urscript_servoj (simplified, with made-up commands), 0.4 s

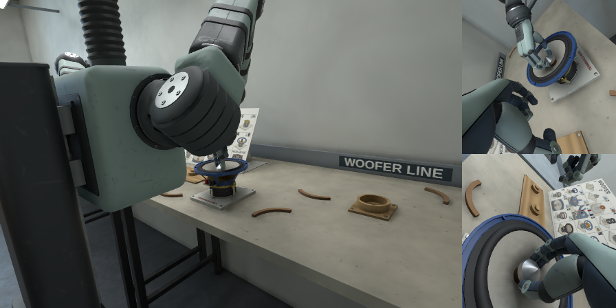R joints 139 -11 36 113 -2 9 -30, 413 103 109, 2 2 -100, 51 86 3, 29, tips 13 18 104, 20 59 105, 5 59 105, -8 36 47. L joints 165 61 9 116 32 -37 -105, 412 289 171, 1 0 -100, -34 94 0, 27, tips 13 -12 91, 13 -66 92, 5 -37 62, -9 -34 55. Torso joints 742. Base. Camera -172 -507 351, 70 67 -23, 68 -73 -7
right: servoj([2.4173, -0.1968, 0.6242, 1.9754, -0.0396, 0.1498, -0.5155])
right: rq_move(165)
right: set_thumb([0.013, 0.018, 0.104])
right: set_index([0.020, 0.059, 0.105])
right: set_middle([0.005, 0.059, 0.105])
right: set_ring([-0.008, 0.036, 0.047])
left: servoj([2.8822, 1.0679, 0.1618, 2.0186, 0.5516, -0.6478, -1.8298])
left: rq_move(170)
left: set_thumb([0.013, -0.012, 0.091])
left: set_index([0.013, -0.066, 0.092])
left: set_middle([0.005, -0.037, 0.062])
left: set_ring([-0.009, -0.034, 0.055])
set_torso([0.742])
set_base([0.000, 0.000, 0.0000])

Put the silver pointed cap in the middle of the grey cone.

right: servoj([2.3987, -0.2047, 0.6173, 1.9695, -0.0411, 0.1635, -0.5212])
right: rq_move(211)
right: set_thumb([0.013, 0.025, 0.103])
right: set_index([0.019, 0.055, 0.104])
right: set_middle([0.005, 0.055, 0.104])
left: servoj([2.8794, 1.0669, 0.1630, 2.0168, 0.5504, -0.6484, -1.8297])
left: rq_move(169)
left: set_index([0.013, -0.066, 0.091])
left: set_ring([-0.009, -0.033, 0.055])
set_base([0.000, 0.000, -0.0002])
